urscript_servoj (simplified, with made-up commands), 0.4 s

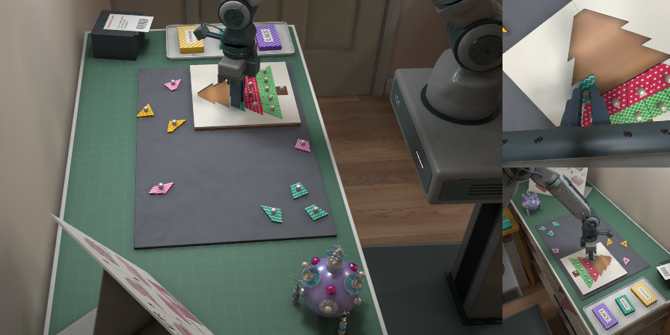R joints 5 36 -7 112 7 33 8, 523 -90 34, -1 -1 -100, -42 -91 1, 11. Torso joints 546. Camera 600 1119 924, -7 -74 -67, -100 7 3
servoj([0.0922, 0.6245, -0.1199, 1.9491, 0.1141, 0.5803, 0.1481])
rq_move(229)
set_torso([0.546])

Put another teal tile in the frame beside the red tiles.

servoj([0.0904, 0.6179, -0.1218, 1.9466, 0.1122, 0.5927, 0.1499])
rq_move(209)
